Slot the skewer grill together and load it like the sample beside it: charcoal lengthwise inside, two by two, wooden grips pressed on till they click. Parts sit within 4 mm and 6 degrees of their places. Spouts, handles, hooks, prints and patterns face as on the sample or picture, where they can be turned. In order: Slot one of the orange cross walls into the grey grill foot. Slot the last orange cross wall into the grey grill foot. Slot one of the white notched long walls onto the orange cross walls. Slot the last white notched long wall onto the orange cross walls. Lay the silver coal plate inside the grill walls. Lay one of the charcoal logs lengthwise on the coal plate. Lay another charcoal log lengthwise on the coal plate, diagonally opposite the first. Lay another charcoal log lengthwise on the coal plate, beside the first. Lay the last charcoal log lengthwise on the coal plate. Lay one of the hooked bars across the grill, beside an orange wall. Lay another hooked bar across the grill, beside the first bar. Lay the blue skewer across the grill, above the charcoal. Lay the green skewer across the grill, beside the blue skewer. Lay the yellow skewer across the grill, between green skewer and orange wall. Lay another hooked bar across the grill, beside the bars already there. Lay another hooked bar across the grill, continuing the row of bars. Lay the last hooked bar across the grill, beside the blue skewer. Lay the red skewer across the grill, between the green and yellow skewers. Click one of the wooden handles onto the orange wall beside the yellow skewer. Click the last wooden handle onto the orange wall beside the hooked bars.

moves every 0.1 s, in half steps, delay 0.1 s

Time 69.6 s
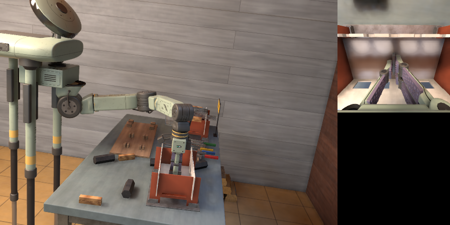C516 R526652563500600500504500600006e489602644

hold
hold
hold
R500498500
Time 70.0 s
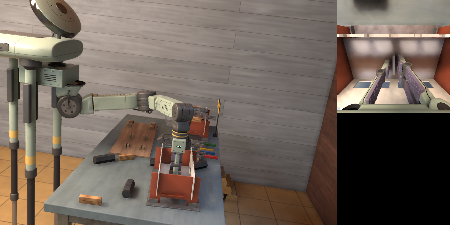C516 R526652562500600500504500600018e489602644

R500478500
R498454501500498500500
R493428498502482499500
R485412495504462500540
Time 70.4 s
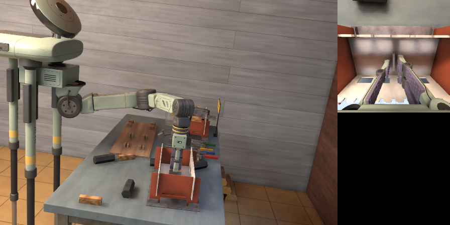C516 R525645563500600500502500600018e488600644

R463412487507444502540e483428474
R440422479507432502540e480426476
R416448473508428503540
R403474467509426505535
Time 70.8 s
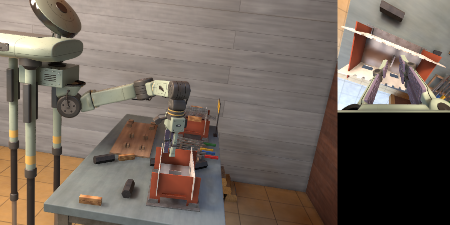C516 R516628559498600505461495592032e485587639

R401500466507428506500
R398518465507426506500
R406538468505426507500e505512491
R413558470504426509500
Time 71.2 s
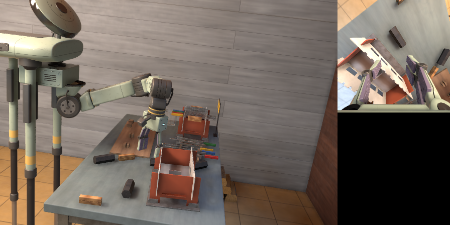C516 R495629552492599507420489559063e483582636

R437576477502430510500
R453588484501434508500
R476582492500454506500
R490568496500474504500
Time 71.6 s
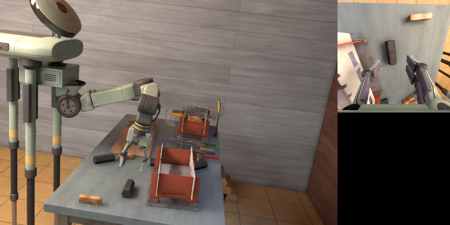C516 R482645548484599503402484515063e485587636

R497548499
R500530500
R500514500
R500506500
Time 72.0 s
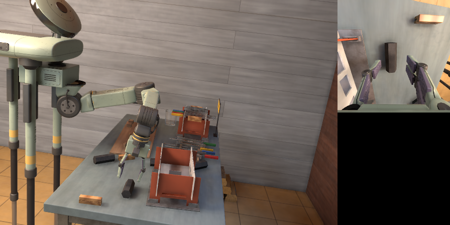C516 R481654548482598502402482507063e487592637

hold
hold
R500512500500500500492
R500526500
R499540498
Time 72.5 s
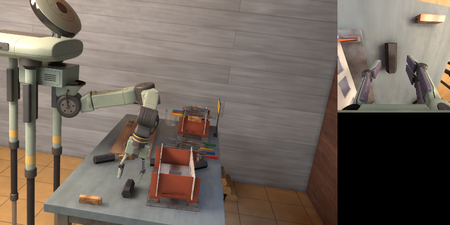C516 R481655548482598501402482508062e487592637

R499546498
R500540500
R501526502499500498474
R500514500
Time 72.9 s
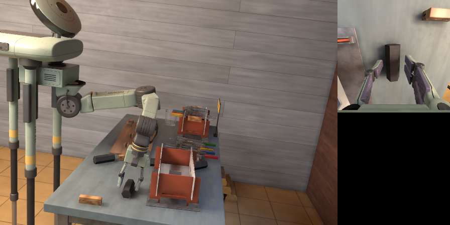C516 R481664547482598502402482508055e488597636

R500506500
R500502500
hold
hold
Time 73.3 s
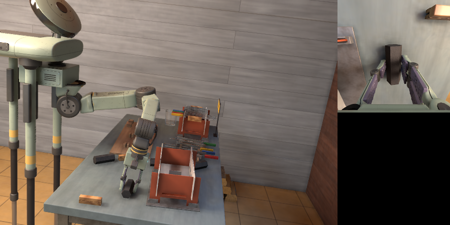C516 R481665547483599501402483508037e488597637

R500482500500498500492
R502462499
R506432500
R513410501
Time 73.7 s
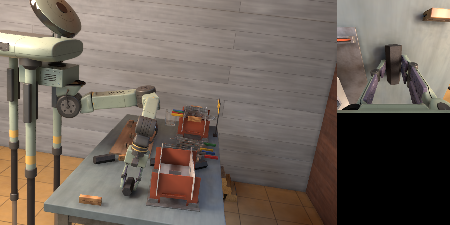C516 R482662547483599501402483507036e488595637

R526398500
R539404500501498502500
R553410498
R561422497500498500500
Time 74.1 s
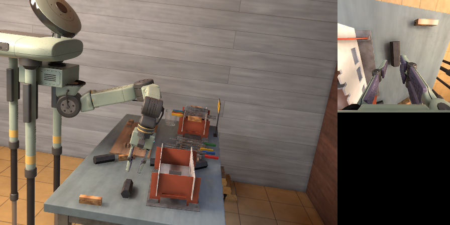C516 R487642548483598501402483506029e485587637

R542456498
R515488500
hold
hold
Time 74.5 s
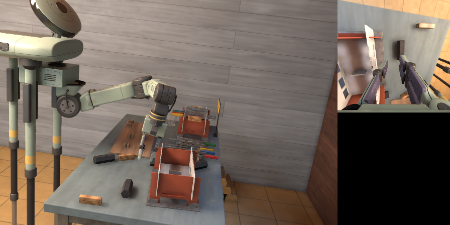C516 R495632547482598501402482505029e484584634

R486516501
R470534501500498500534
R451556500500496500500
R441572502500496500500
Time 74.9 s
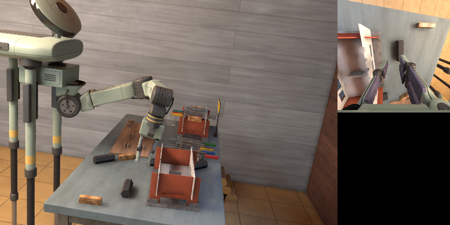C516 R492635547483598501402483505029e484585635

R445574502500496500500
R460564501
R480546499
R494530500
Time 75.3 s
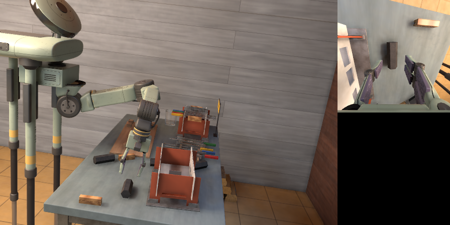C516 R481650548483599500401483502060e486589638

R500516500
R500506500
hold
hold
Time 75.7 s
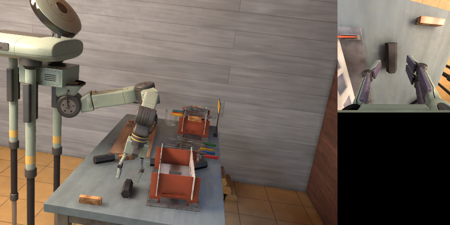C516 R480654548483599500402483502063e487592638

R500512500500498500492
R500526500
R500540500
R500544500
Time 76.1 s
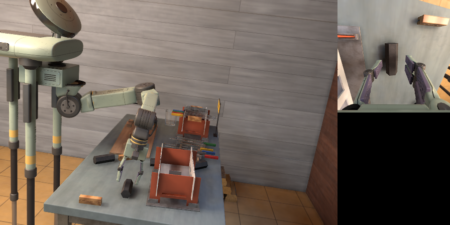C516 R480658548483599500401483501055e487593638

R500538500
R500526500500500500474
R500514500
R500508500
